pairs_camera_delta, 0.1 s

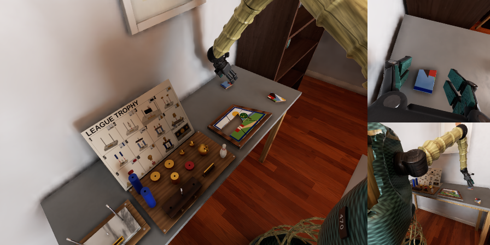R 273 -281 1175, 47 30 83, 62 56 -56, 85. Camera 755, -8 -67 -74

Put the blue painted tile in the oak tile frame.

position x=+1 y=+8 z=+8 rotation rx=+0.1 ry=+0.1 rz=+0.2 grip=-16
